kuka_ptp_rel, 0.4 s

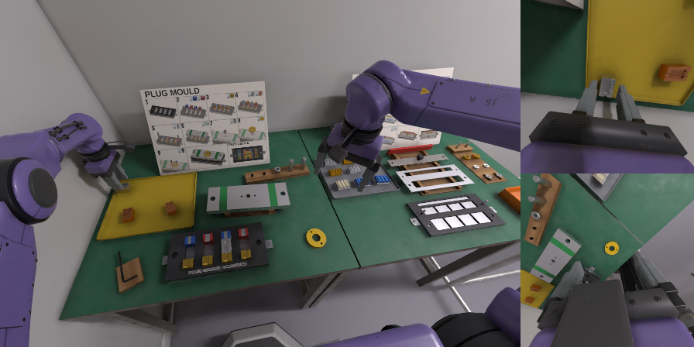R joints 152 58 44 118 87 104 -126, 420 -255 221, 0 0 -100, -65 -76 0, 94. L joints 111 9 -11 45 29 -78 94, 653 381 50, 0 0 -100, -100 5 0, 36. Torso joints 681. Base. Camera 127 -13 595, 66 -11 -74, -17 -99 0

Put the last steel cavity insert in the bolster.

R: PTP_REL {A1 0.10, A2 0.13, A3 -0.05, A4 0.11, A5 -0.06, A6 0.05, A7 -0.01}
L: PTP_REL {A1 -1.43, A2 0.03, A3 0.11, A4 -0.38, A5 -0.19, A6 1.30, A7 -0.52}
